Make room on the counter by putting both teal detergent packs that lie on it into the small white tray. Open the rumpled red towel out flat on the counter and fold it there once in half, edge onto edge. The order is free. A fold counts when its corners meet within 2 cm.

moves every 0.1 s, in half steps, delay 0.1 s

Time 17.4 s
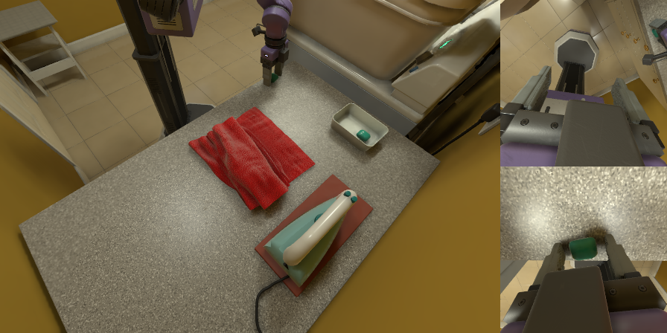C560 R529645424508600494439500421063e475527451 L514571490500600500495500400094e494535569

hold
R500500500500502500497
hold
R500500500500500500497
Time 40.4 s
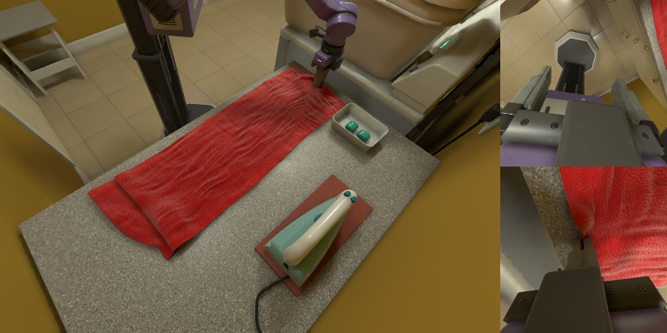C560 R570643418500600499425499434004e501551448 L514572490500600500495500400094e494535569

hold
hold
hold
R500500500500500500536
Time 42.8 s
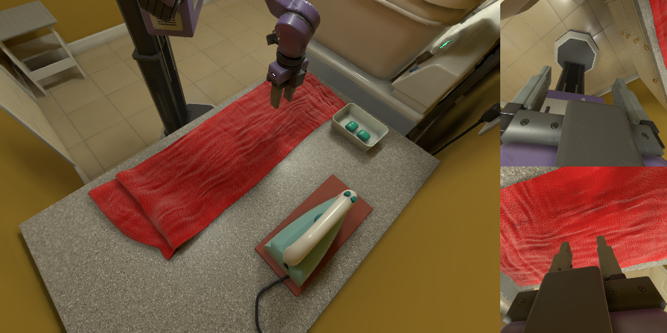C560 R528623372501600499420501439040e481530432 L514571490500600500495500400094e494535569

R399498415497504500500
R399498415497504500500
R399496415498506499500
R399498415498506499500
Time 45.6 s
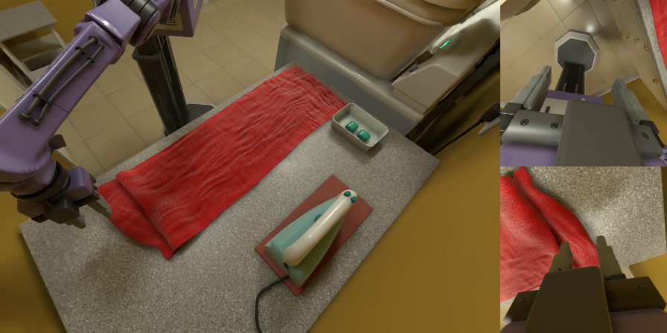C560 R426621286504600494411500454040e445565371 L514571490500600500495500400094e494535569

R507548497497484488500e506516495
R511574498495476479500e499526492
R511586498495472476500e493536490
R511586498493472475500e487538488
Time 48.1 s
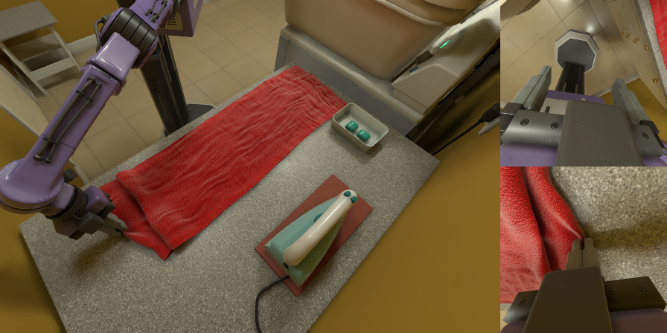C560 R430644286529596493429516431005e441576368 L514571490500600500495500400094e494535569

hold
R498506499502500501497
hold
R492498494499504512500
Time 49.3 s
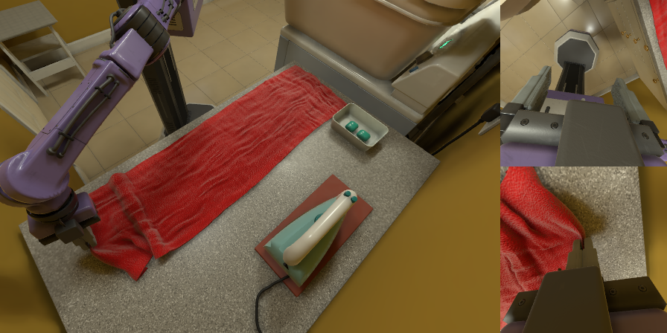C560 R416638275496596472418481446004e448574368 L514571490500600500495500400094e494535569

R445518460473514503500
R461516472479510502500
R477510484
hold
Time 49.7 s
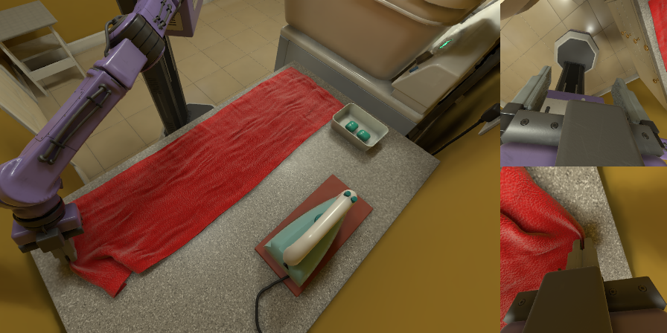C560 R407641269493591459415473455004e444578367 L514571489500600500495500400094e494535569

R498500499
hold
R500500500500502500500
R500500500
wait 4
Re492488501
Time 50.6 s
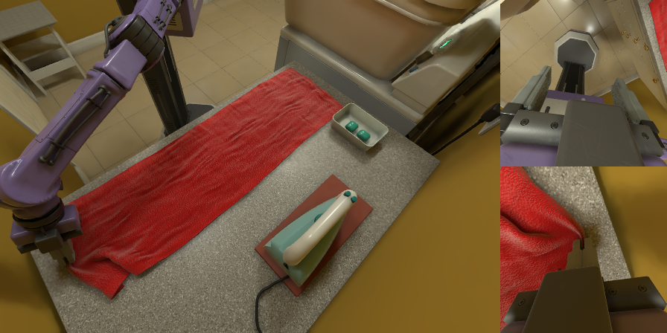C560 R407641268492590458415472456004e444578367 L514571490500600500495500400094e494535569

hold
Re483480503
hold
R502496501500500500500e482478504
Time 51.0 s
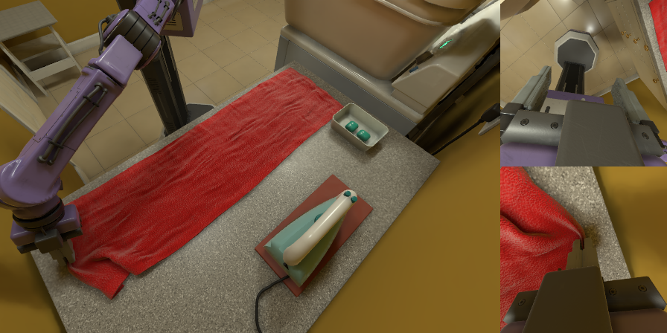C560 R407641268492590458415472456004e443577368 L514571490500600500495500400094e494535569

R509472509504496501500
R517440517509492501500
R529404528513488502500
R541382539518484503500
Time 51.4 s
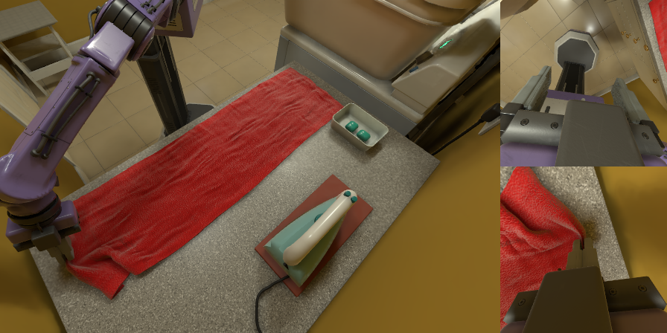C560 R408636270493592460416473452004e441572369 L514571489500600500495500400094e494535569

R555372550523482502500
R564372561528484498500
R576382572532486496500
R586392579535488496500
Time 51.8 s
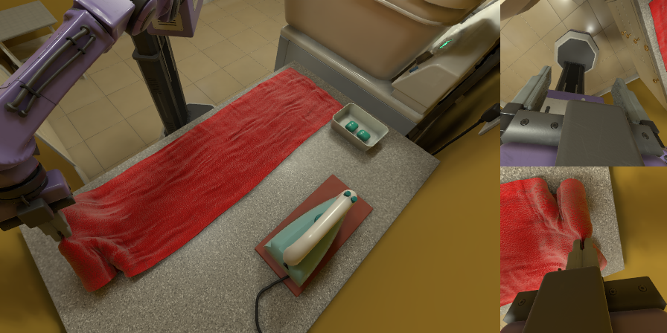C560 R418614278496596472421480442004e444560373 L514571490500600500495500400094e493535569

R595406588532488496500e538442537
R602416595530490497500e552440545
R608432600524494498500
R615446605521498498500
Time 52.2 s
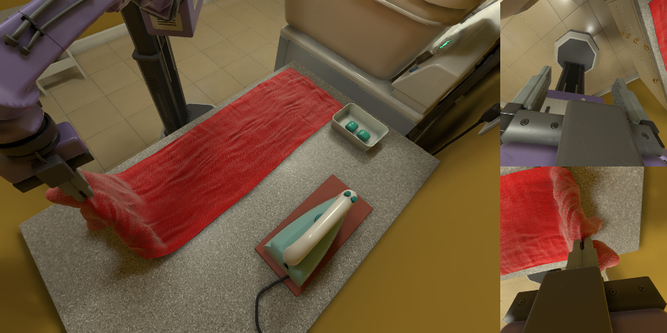C560 R433598293499599489425492434004e451549380 L514571489500600500495500400094e494535569

R616460606517500497500
R618470607517500497500
R618480607e576458589
R619490608e578468598
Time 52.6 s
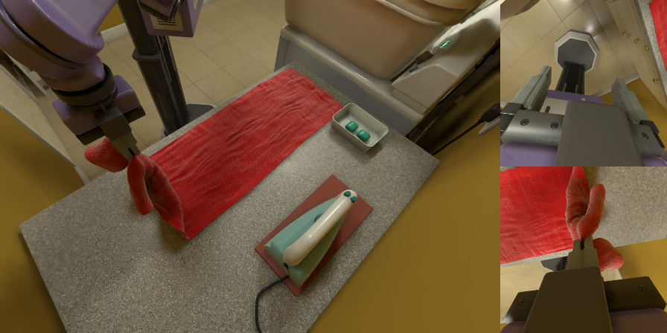C560 R453591310499600498425498434004e463539393 L514571490500600500495500400094e494535569

R619498608e577476605
R619504608e567482605
R618506607e558490604
R618510607e552496602
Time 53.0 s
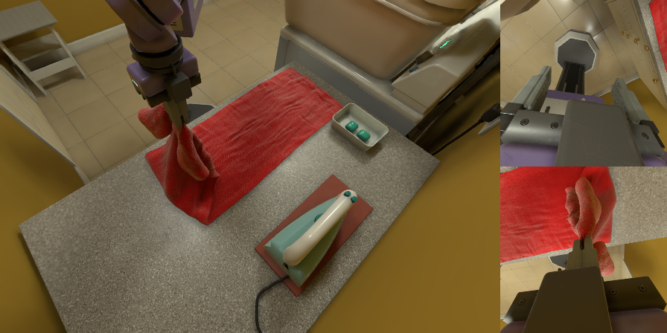C560 R473591328500600499425499434004e476534410 L514571490500600500495500400094e494535569

R618514607e544502600
R618518607e539506597
R616526606e534512593
R614532605e530518588
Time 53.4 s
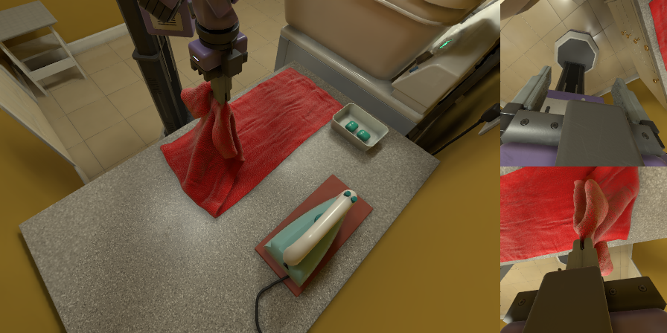C560 R493593346500600499425499434004e485534428 L514571489500600500495500400094e494535569

R613542603e526522583
R612548601e526526578
R612552601e523528571
R611556599e518528564
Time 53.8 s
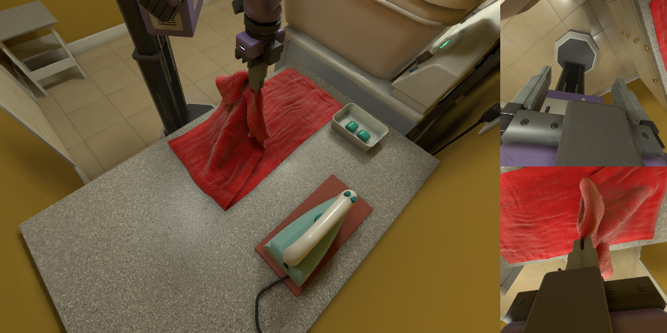C560 R512600364499600499425499434004e490537443 L514571490500600500495500400094e494535569

R608560600e502512548
R605566598e487494528
R603572594e483482507
R599578591e485484489
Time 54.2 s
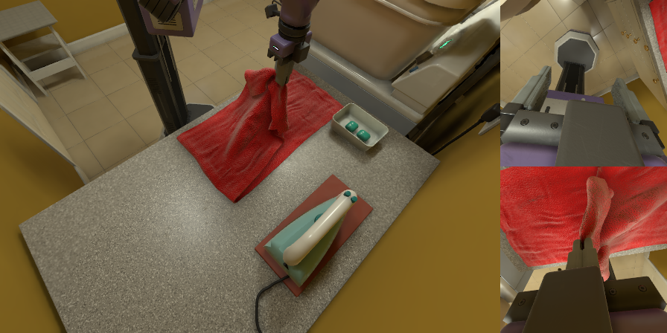C560 R530610380499600499425499434004e491540453 L514572490500600500495500400094e494535569

R596584586e495490476
R589592581e505498466
R575594567e517510466
R557594551
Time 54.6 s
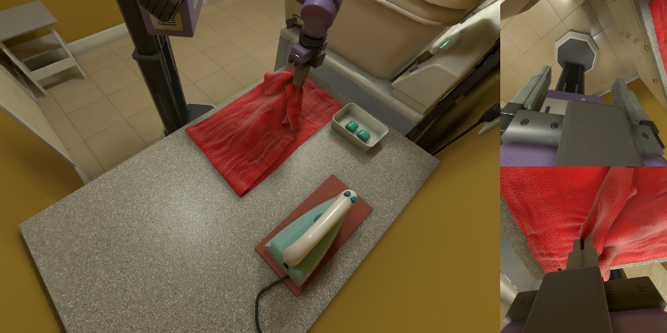C560 R546625395499600499425499434004e490539450 L514571490500600500495500400094e494535569

R537582534
R525566523
R513540512
hold
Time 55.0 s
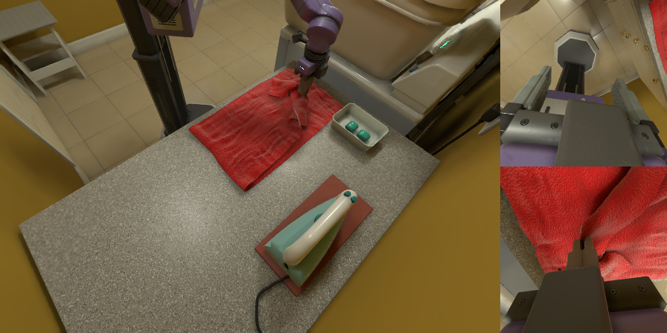C560 R553639401500600500425500434004e495543448 L514571489500600500495500400094e494535569

hold
hold
R500500500500498500527
hold
hold
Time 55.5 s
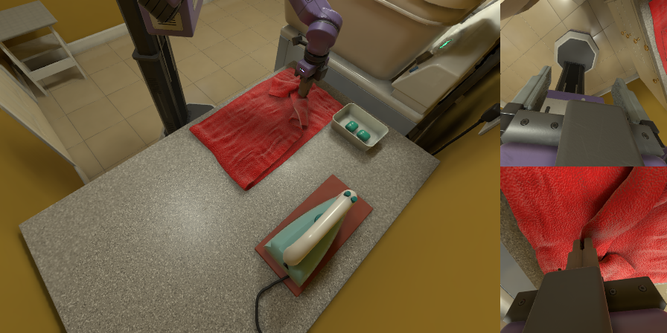C560 R553640401500600500425500434015e496544447 L514571490500600500495500400094e494535569

hold
R499494502
R499472502
R497446500
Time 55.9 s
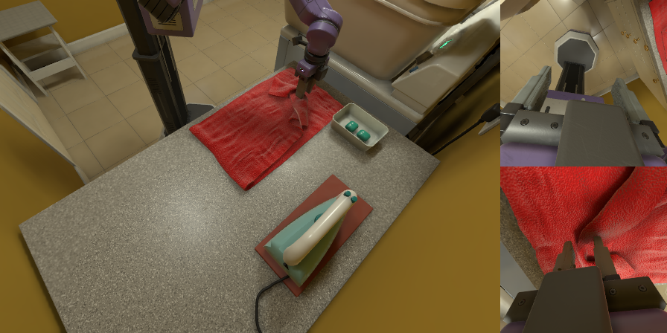C560 R554640401500600500426500433031e496544447 L514571490500600500495500400094e494535569

R486418499500498500500e459454495
R470402501500494500500
R448398504500490500500
R430402504500486500500
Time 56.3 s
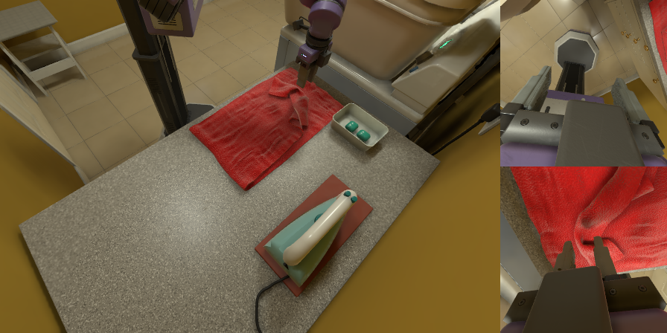C560 R551626402500600500427500432031e490538447 L515572490500600500495500400094e494535569

R420406504500484500500
R418408505502484501500
R418410505502484501500
R420414504502484501500e422466526
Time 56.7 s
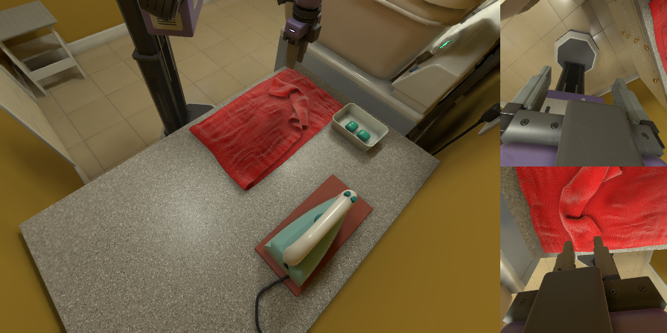C560 R538610402501600500433500425031e477528451 L514571490500600500495500400094e494535569

R430426504500486503500e432476525
R445440505500488503500
R466464503
hold
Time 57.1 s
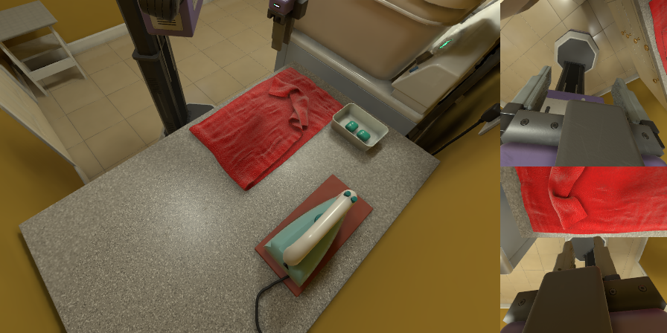C560 R526597403501600500440500420031e464523455 L514571490500600500495500400094e494535569

hold
hold
R500500500500500500500
R501502498
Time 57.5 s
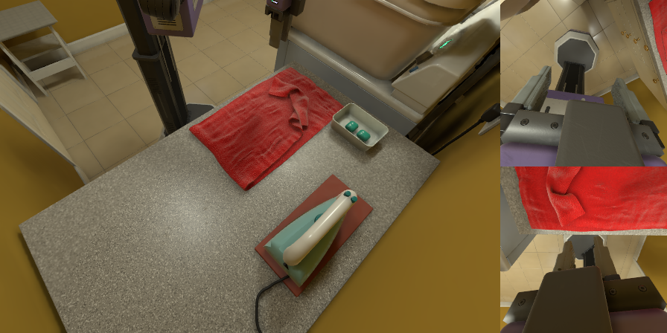C560 R525596403500600500440500420031e462522455 L514572489500600500495500400094e494535569

R513512482500502500500
R528528461500506500500
R547546435500510500500
R557558420500512500500
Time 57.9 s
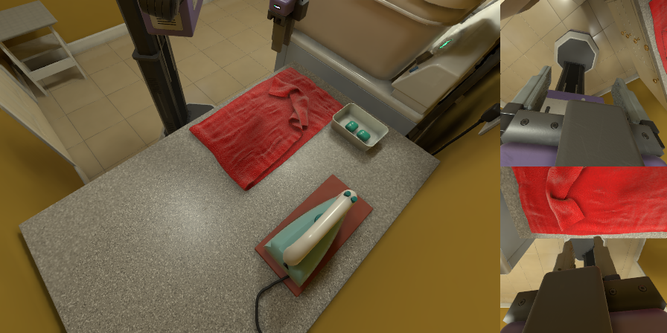C560 R528599399500600500439500421031e465523453 L514571490500600500495500400094e494535569

R561564411500512500500
R563564410498512499500
R564564408498514499500
R563564410498514499500
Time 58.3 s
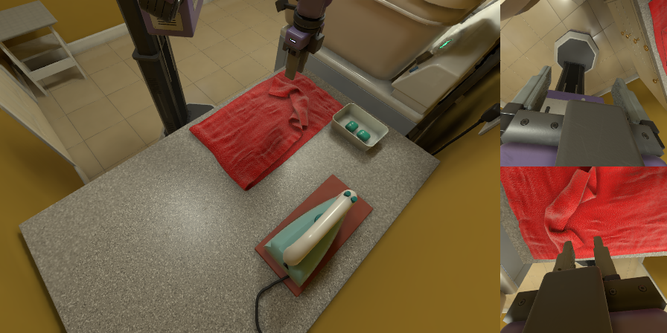C560 R538609384500600501433500426031e478528440 L514572489500600500495500400094e494535569

R563564410498514499500
R560562413498512499500
R553554423498510499500e553572437
R542544439500508497500
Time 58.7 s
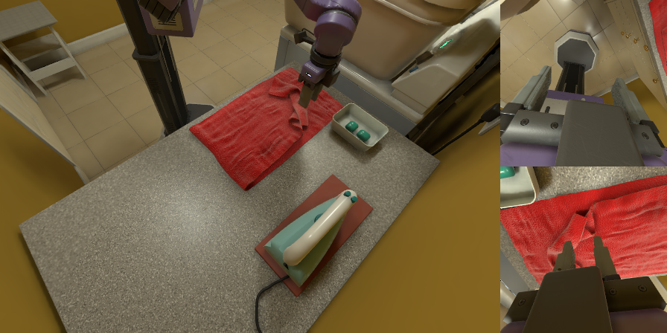C560 R549620369499600501428500431031e490539426 L514572489500600500495500400094e494535569

R527526463
hold
hold
hold
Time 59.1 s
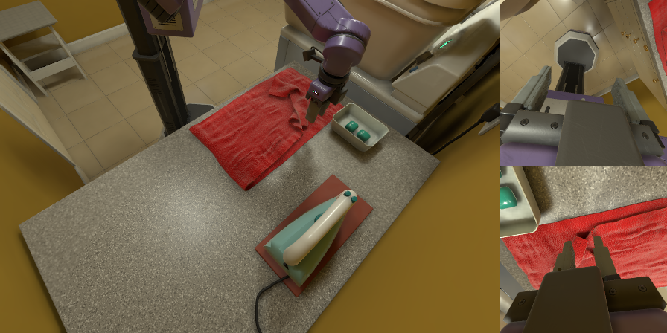C560 R553625363500600501426500433031e495547418 L514571489500600500495500400094e494535569

hold
R500500500
hold
R496508505500512500495
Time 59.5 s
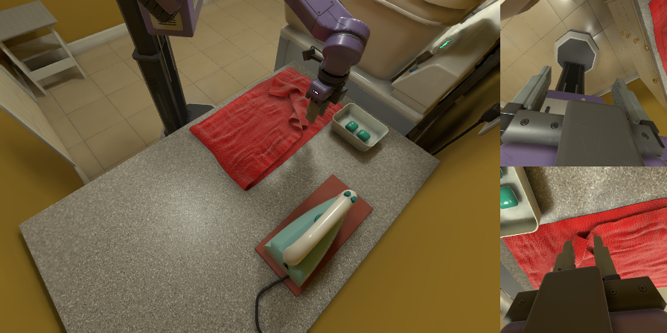C560 R553625363500600500426500433031e495547419 L514571490500600500495500400094e494535569

R488520516502534497500
R480534525502554494500
R477540528503564492500
R480546525502558494500
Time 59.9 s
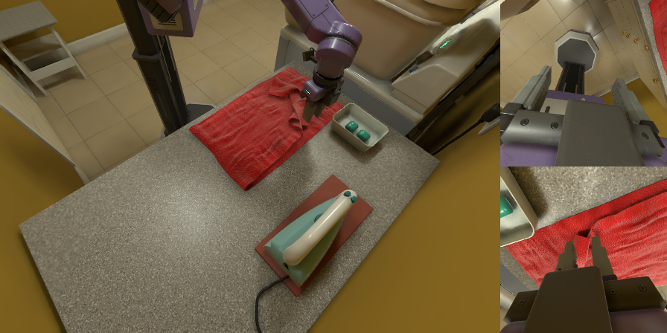C560 R551629365503600501414503450026e495546421 L514571489500600500495500400094e494535569

R484554518502542497500
R489558512502524497500
R495554506
R499538502
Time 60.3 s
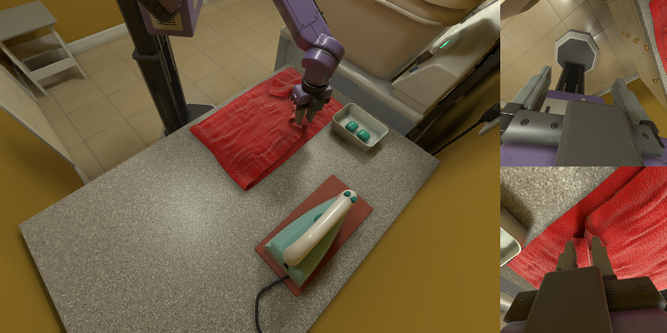C560 R549638369505600501404506472026e496546424 L514571490500600500495500400094e494535569

R500522500
hold
hold
hold
hold
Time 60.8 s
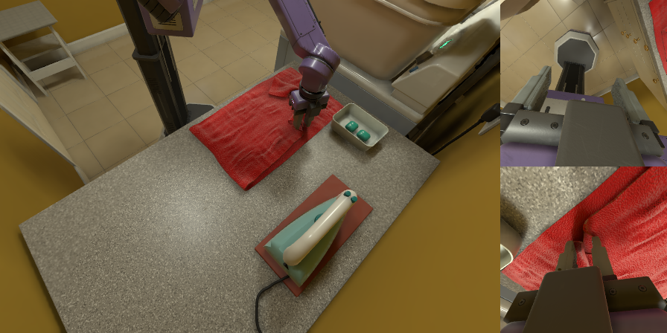C560 R549642369506600501404506472026e497547424 L514571490500600500495500400094e494535569

R500500500500500500492
hold
R499498502500500500492
hold
R500500500500500500496
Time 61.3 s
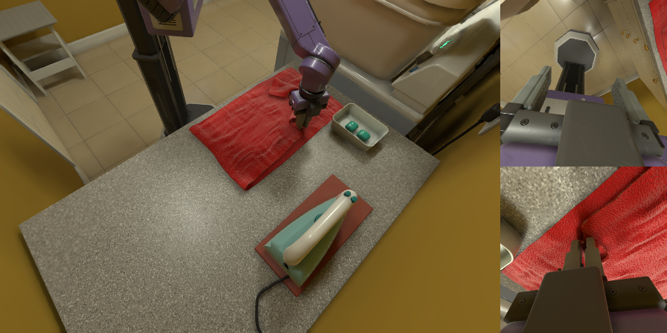C560 R549642369506600501404506472010e497547424 L514571490500600500495500400094e494535569

R500500500
R500500500500500500497
hold
hold
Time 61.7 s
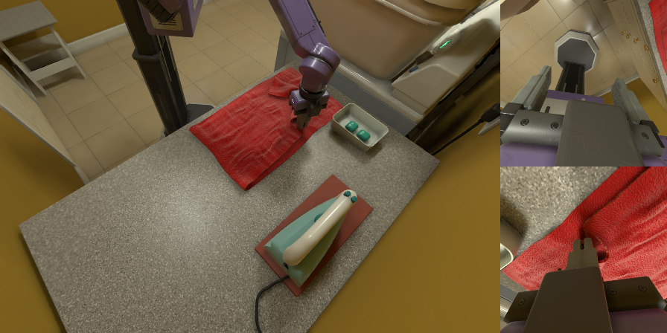C560 R549642369506600502404506472004e497547424 L514571490500600500495500400094e494535569

hold
R502492501
R505480504
R508468506e498492513
R509464509
R507472507
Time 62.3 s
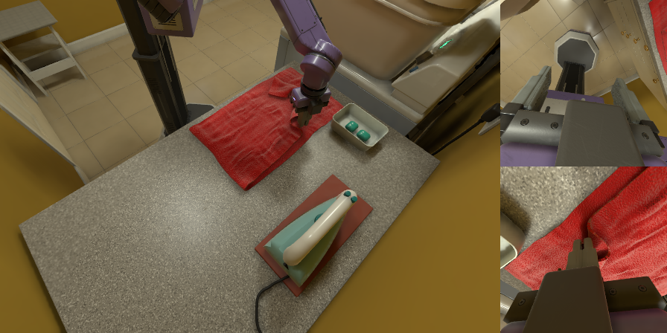C560 R549639369506600501404506472003e496546424 L514571489500600500495500400094e494535569

hold
hold
hold
hold
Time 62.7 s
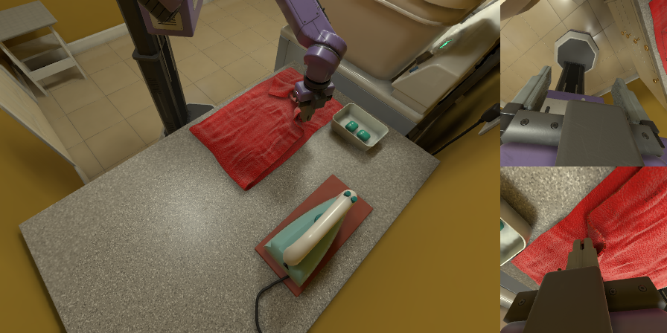C560 R550635370506600501404506472003e496545426 L514571490500600500495500400094e494535569

R519488508499492502500
R540476519499484504500
R561466529498476506500
R568466532497474508500
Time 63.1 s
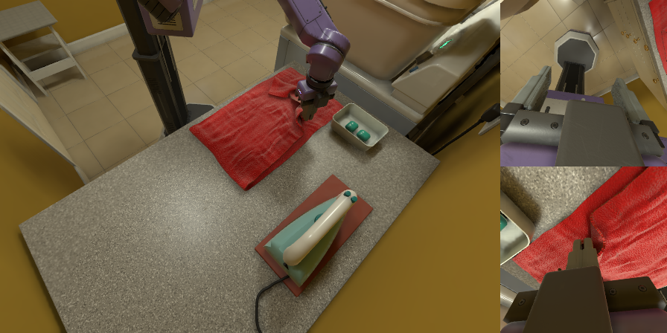C560 R553634371505600501405505469003e497546426 L514571489500600500495500400094e494535569

R573474535496472505500
R575486539498470503500
R574504544499470502500
R573518545500472500500
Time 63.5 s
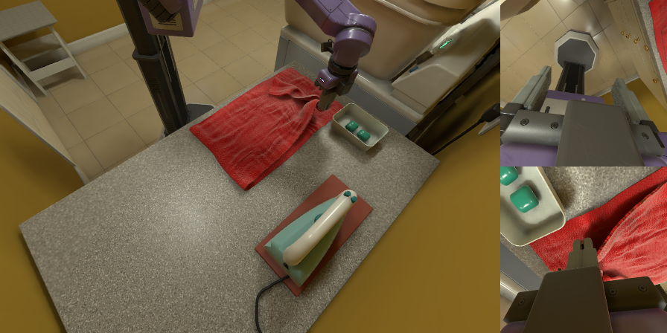C560 R565629377501600500411500454003e500551426 L514571490500600500495500400094e494535569

R571528546500472500500
R569534547500474497500
R561542546499478494500
R553550543499482492500
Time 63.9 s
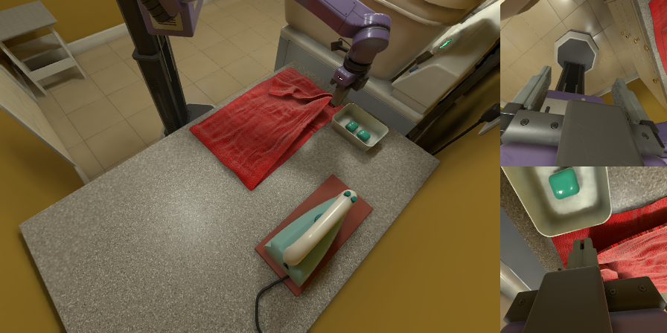C560 R577633385500600500420500439003e505561424 L514571489500600500495500400094e494535569

R539550535499490492500
R529544525497494493500
R515528513
hold
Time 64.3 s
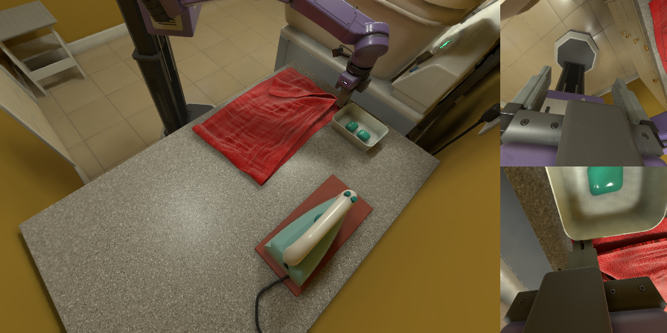C560 R585641391504600499425502434003e508569426 L514571490500600500495500400094e494535569

hold
R500502500501500498500
hold
hold
